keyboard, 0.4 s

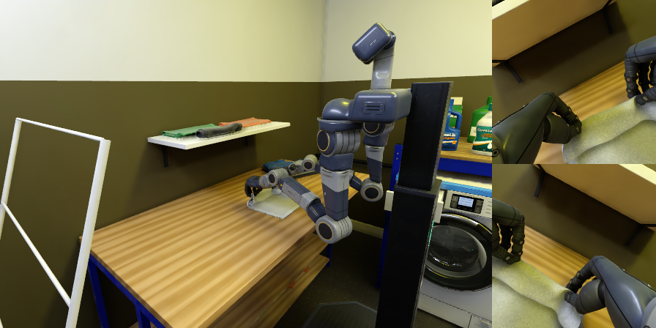R 123 491 1292, -44 90 8, -70 -40 59, 0, tips 17 33 125, 21 49 125, 7 48 126, -13 47 122, -28 49 109. L 29 490 1185, -14 89 43, 69 40 -61, 0, tips 15 -41 125, 21 -48 125, 4 -54 127, -13 -47 121, -27 -48 109. Base. Camera 1354, -1 28 96, 100 3 0

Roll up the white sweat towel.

R> d8 r3 s7 i2 e1 j3 x1 L> d8 s8 i3 q1 j2
